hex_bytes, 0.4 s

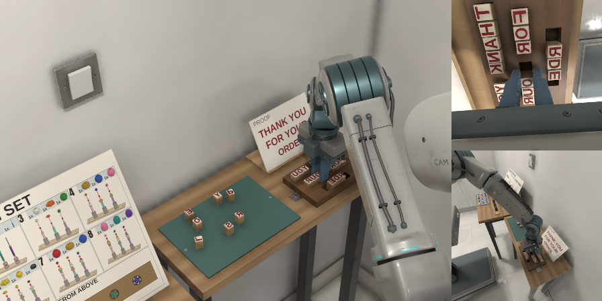R 187 1030 1132, 0 100 0, 63 0 -77, 16. Base. Camera 1056, -2 64 76, 100 3 0

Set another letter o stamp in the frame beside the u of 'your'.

7FD8007FA800800800C1D800800800
